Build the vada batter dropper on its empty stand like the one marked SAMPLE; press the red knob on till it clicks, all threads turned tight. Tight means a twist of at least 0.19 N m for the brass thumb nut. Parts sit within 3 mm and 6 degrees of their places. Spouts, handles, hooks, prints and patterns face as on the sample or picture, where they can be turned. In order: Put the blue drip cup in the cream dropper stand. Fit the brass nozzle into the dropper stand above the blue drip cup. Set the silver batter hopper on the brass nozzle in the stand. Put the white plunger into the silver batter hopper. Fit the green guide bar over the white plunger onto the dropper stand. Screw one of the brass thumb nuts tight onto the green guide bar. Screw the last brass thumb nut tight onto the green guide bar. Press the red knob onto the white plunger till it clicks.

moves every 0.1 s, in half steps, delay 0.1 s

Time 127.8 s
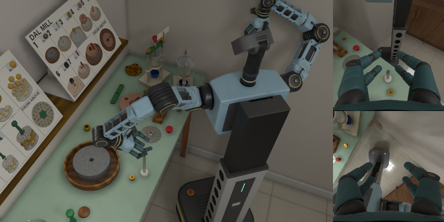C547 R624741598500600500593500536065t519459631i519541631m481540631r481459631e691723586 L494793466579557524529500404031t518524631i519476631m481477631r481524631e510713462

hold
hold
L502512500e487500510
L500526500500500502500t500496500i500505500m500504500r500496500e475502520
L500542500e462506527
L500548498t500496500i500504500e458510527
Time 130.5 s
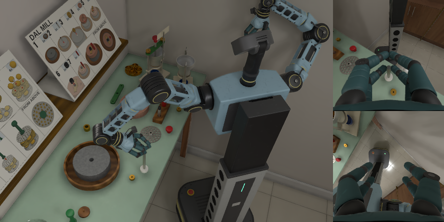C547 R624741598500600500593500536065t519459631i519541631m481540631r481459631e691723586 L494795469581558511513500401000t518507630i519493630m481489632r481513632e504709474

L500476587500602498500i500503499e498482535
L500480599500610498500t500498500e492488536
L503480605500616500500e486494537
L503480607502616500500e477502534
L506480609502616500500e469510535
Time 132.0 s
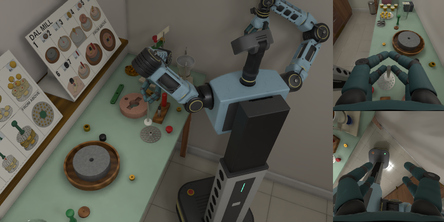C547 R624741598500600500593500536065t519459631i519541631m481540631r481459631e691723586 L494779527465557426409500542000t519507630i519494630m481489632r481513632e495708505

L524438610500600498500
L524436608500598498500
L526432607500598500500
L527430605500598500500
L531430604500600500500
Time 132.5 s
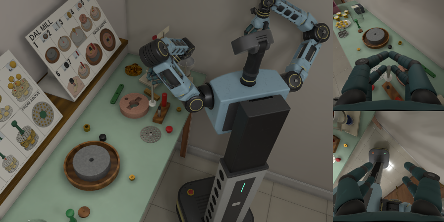C547 R625741598500600500593500536065t519459631i519541631m481540631r481459631e691723586 L498767550427558463455500589000t519507630i519494630m481489632r481513632e501703511

L533430602500600500500
L536432599500600500500
L538432599500602500500
L542434596502604500500e458536456
L544434594502604500500e447548458
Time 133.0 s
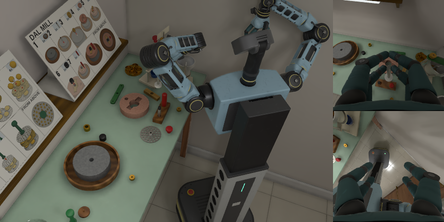C547 R625741598500600500593500536065t519459631i519541631m481540631r481459631e691723586 L505753573421558521527501596000t519507630i519494630m481489632r481513632e500703504

L547438590502606500500
L551442587502608500500
L555446586502610500500
L556450584502612500500
L560456581504614499500
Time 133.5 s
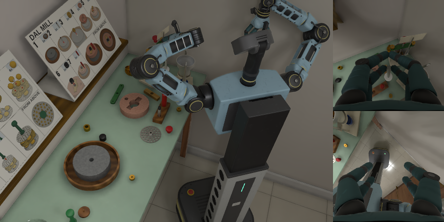C547 R625741598500600500593500536065t519459631i519541631m481540631r481459631e691723586 L516742592455559567583501556000t519507630i519494630m481489632r481513632e489715498

L562460581504614499500
L565468578504616499500
L567476578504616497500e473542543
L569490574506614497500e480534562
L566504570505610495500e487530579
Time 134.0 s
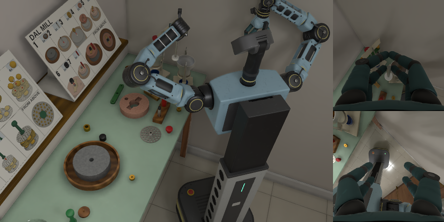C547 R624741598500600500593500536065t519459631i519541631m481540631r481459631e691723586 L529737606507560580600501490000t519507630i519494630m481489632r481513632e483722501

L561524561505596495500
L555540550505582495500
L542550534505560495500
L530554519503542495500
L518540509
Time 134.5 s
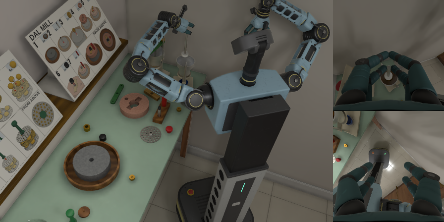C547 R625742599500600500593500536065t519459631i519541631m481540631r481459631e691723586 L543743618555558560573501432000t519507630i519494630m481489632r481513632e482728517

hold
L504508499
hold
hold
hold
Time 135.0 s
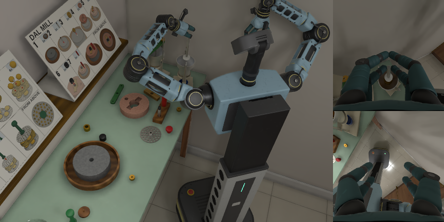C547 R625741598500600500593500536065t519459631i519541631m481540631r481459631e691723586 L544747619560557556568500427000t519507630i519494630m481489632r481513632e482730519

hold
hold
L501498496
L499498494
hold
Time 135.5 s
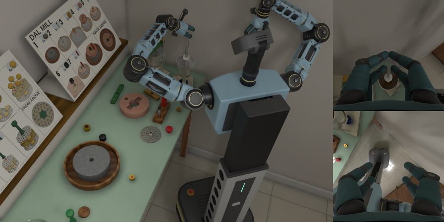C547 R625741598500600500593500536065t519459631i519541631m481540631r481459631e691723586 L544747619560557556568500427000t519507630i519494630m481489632r481513632e482730519

hold
hold
hold
hold
hold
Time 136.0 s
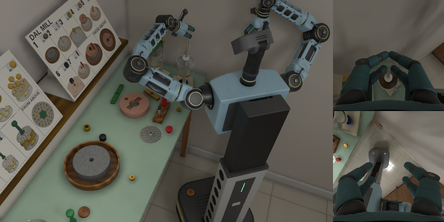C547 R625741598500600500593500536065t519459631i519541631m481540631r481459631e691723586 L544747618560557556568500427000t519507630i519494630m481489632r481513632e481730518

hold
hold
hold
hold
hold
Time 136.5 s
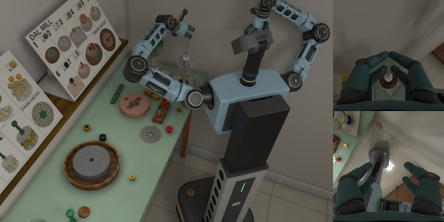C547 R625741598500600500593500536065t519459631i519541631m481540631r481459631e691723586 L544747618560557556568500427000t519507630i519494630m481489632r481513632e481730518

L502516498
L502534498
L500558498
L500572498502502498500
L500576498
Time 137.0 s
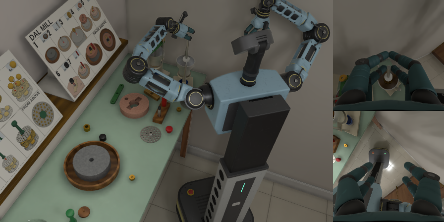C547 R625741598500600500593500536065t519459631i519541631m481540631r481459631e691723586 L544753619560557556568500427000t519507630i519494630m481489632r481513632e480732518

L500570498
L499558496500500500500e496510499
L501544496
L501532496
L504524497
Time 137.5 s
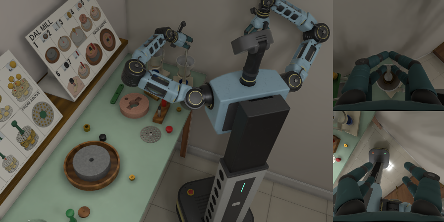C547 R624741598500600500593500536065t519459631i519541631m481540631r481459631e691723586 L544765619561556556568500426000t519507630i519494630m481489632r481513632e479735518

L502522498
L502520498
hold
hold
L502502498
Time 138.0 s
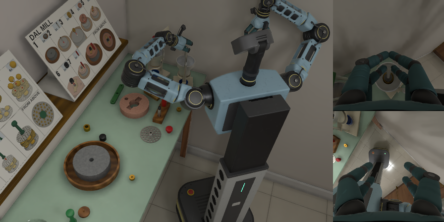C547 R625741598500600500593500536065t519459631i519541631m481540631r481459631e691723586 L544769619561557556568500426000t519507630i519494630m481489632r481513632e479736518

hold
hold
hold
L500506498
L499514496
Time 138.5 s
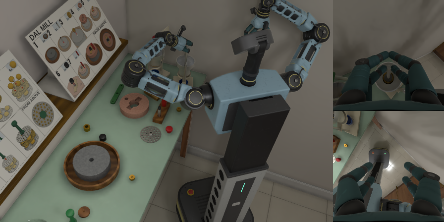C547 R625741598500600500593500536065t519459631i519541631m481540631r481459631e691723586 L544770619561557556568500426000t519507630i519494630m481489632r481513632e479736518

L499518496e502496502
L501516496i500502499e502492502
L502512498t500502500i500499500m500503498r500497498
Lt500508501i500492501m500497499r500502499
Lt500511501i500488501m500492500r500506500
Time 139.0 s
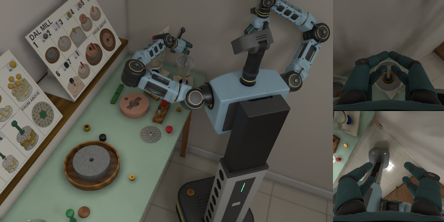C547 R625741598500600500593500536065t519459631i519541631m481540631r481459631e691723586 L544773619561556556568500426001t519510630i519492630m481488631r481514631e479735518

Lt500510501i500488501m500492500r500506500
Lt500506500r500505500
hold
hold
hold
hold
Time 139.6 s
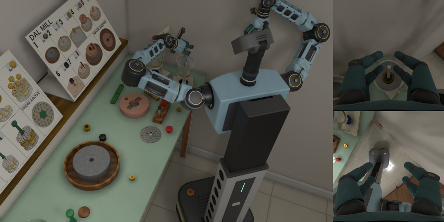C547 R625741598500600500593500536065t519459631i519541631m481540631r481459631e691723586 L544773619561557556568500426023t519520631i519480631m481480631r481520631e479735518

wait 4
L502480498
L501460496
L499442496
L497436492498498502500
L485450480495492507500
L470468464489488510500t500506500i500494500m500494500r500506500
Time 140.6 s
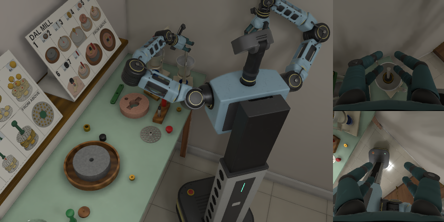C547 R625741598500600500593500536065t519459631i519541631m481540631r481459631e691723586 L543766618561557556568500427023t519520631i519480631m481480631r481520631e480733517

L453492445486484514500t500512500i500488500m500488500r500512500
L436514429483480517500
L421534416477476520500
L412552407473474521500
L407564402471474523500
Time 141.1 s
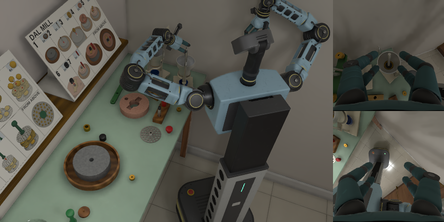C547 R625741598500600500593500536065t519459631i519541631m481540631r481459631e691723586 L534765609549567556575500434045t519531631i519470632m481470631r481530631e478733506

L405574402469476523500
L405584404467476522500
L407590404467478522500
L412592405467478520500
L415590404468478517500e516620451
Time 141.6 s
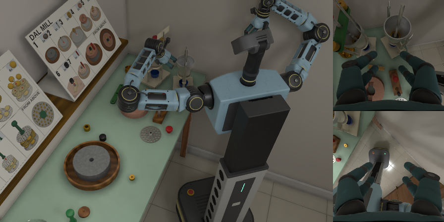C547 R624741598500600500593500536065t519459631i519541631m481540631r481459631e691723586 L513781588528583547586500449047t519531631i519468631m481468631r481532631e476757490

L425580411472478515500
L432570418474478512500
L444556430480482511500
L454542443483486509500
L470526462
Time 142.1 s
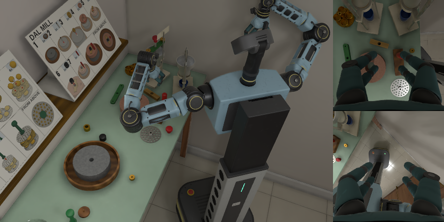C547 R624741598500600500593500536065t519459631i519541631m481540631r481459631e691723586 L498795573516592536592500461047t519532631i519468631m481468631r481532631e481775482

L484514478492496503500
hold
hold
hold
hold
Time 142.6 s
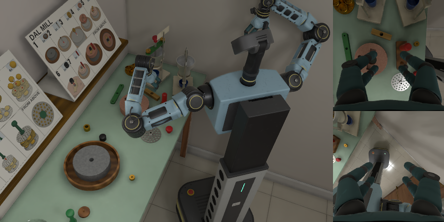C547 R624741598500600500593500536065t519459631i519541631m481540631r481459631e691723586 L495798569513594533593500463047t519532631i519468631m481468631r481532631e482777481

Le499504506
Le504526513
Le508544523
Le513560532
Le519568540
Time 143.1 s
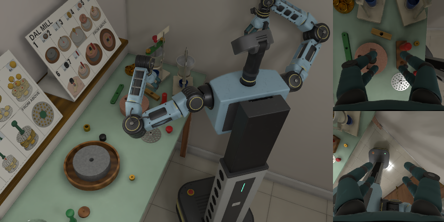C547 R624741598500600500593500536065t519459631i519541631m481540631r481459631e691723586 L495798569513594533593500463047t519532631i519468631m481468631r481532631e482780482

Le519564540
hold
hold
hold
hold
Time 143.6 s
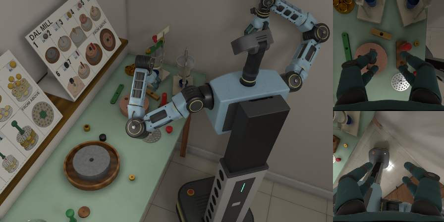C547 R624741598500600500593500536065t519459631i519541631m481540631r481459631e691723586 L495798569513594533593500463047t519532631i519468631m481468631r481532631e485790489

hold
L498508512e492482499
L493518530e482464499
L483534547498502502500
L473548559498504502500
L454566566496506503500
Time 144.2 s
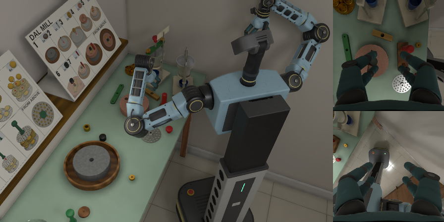C547 R624741598500600500593500536065t519459631i519541631m481540631r481459631e691723586 L494801574513594532593500463047t519532631i519468631m481468631r481532631e482784489

L434580568494508503500
L411588563493504505500e484480553
L392588560489498508500e495508568
L379576556481490509500e505528590
L375564553476484512500e510530612
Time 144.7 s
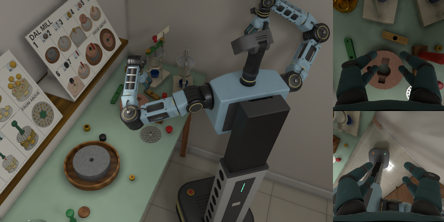C547 R624741598500600500593500536065t519459631i519541631m481540631r481459631e691723586 L479817587512596526592499460047t519532631i519468631m481468631r481532631e479782500

L377550551470482513500
L382540550468482515500
L396534543470486513500
L410534533474488512500
L430536519481492509500
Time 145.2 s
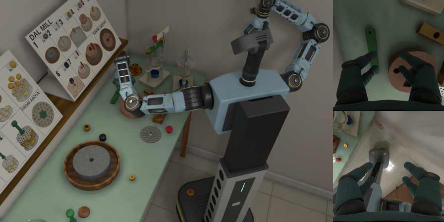C547 R624741598500600500593500536065t519459631i519541631m481540631r481459631e691723586 L455827596504600507596498471047t519532631i519468631m481468631r481532631e483783524

L449536508487496508500
L470526501
hold
hold
hold
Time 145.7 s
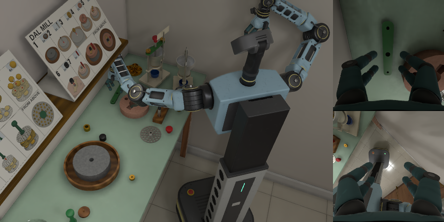C547 R624741598500600500593500536065t519459631i519541631m481540631r481459631e691723586 L447833598501600500596499473047t519532631i519468631m481468631r481532631e485781532

hold
hold
hold
L502512500
L502526500t500496500i500505500m500505500r500495500
L502540498t500491498i500514497m500514497r500486497
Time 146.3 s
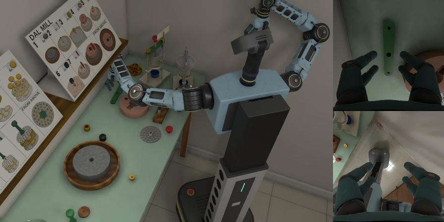C547 R624741598500600500593500536065t519459631i519541631m481540631r481459631e691723586 L446835598500600500596500473046t519531631i519469631m481469631r481531631e485781532

L504546497t500496500i500504500m500504500r500496500
L504540497t500488497i500518495m500518495r500482495
L504530497t500502501i500496501m500496501r500503501
L502518498m500496501r500504501
L502512498t500498502i500501502m500501502r500499502
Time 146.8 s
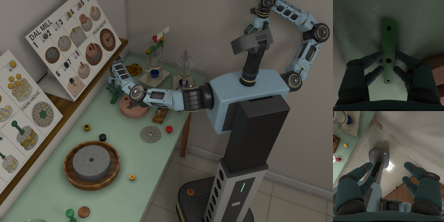C547 R624741598500600500593500536065t519459631i519541631m481540631r481459631e691723586 L447842598500600500596500473031t519525631i519478630m481478630r481522630e487783533

Lt500490501i500503501m500503501r500502501
Lt500491500i500504500m500507500
L502502498t500491497i500516495m500515495r500484495
Lt500480489i500534482m500533482r500465483
Lt500469481i500547466m500545467r500453467
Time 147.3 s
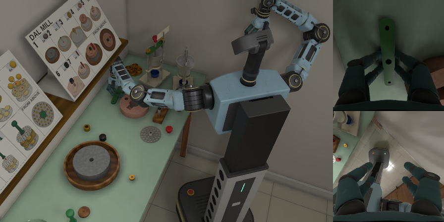C547 R625741598500600500593500536065t519459631i519541631m481540631r481459631e691723586 L447843598500600500596500473022t519519631i519481631m481482631r481520631e487783533

Li500546466m500545467r500454467
hold
Lr500455468
L504498497m500544467
L504482497
L504464497
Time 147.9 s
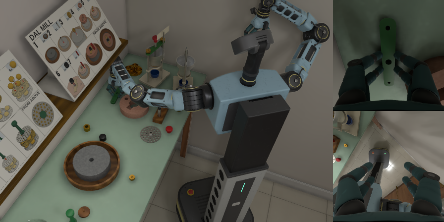C547 R624741598500600500593500536065t519459631i519541631m481540631r481459631e691723586 L447843598500600500596500473021t519518630i519481630m481482630r481519630e487784533

L510442496
L523428494
L549420488500502500500e486500466
L574420480500504500500
L601420471500506500500
